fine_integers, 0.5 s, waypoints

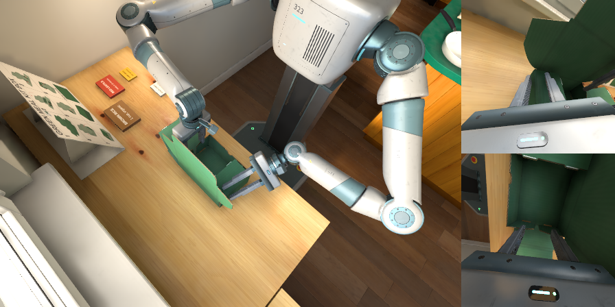R 512 -110 86, -1 0 -100, 100 1 -1, 70. L 548 107 91, 82 -33 -46, -3 -83 56, 37. Base. Camera 832 271 983, -39 -26 -88, -68 73 9
51196,-11010,8611,-22049,-22280,33,6954,54791,10714,9062,22807,3383,12137,3685,0,0,0

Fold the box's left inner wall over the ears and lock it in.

51009,-11084,7600,-21995,-22259,129,6355,55469,9853,6871,24992,1866,13190,4085,73,74,6
